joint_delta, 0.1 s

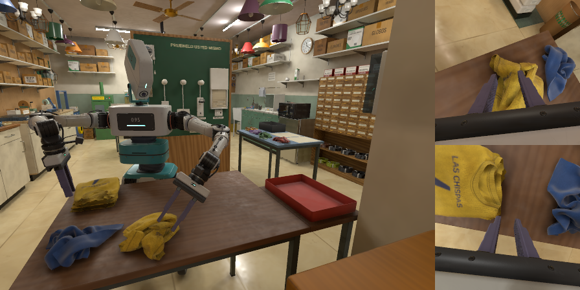R joints 96 26 -93 71 -77 91 -66, 537 -136 921, -9 9 -99, 93 37 -5, 30. L joints 78 50 -86 63 119 -47 0, 679 282 877, 48 -53 -70, -12 -83 55, 46. Torso joints 318. Base. Camera 1320 451 1306, -97 0 -24, 0 100 0

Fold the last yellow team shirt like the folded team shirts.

R501500500500500501500500 L512494469515506525516499 B500500500
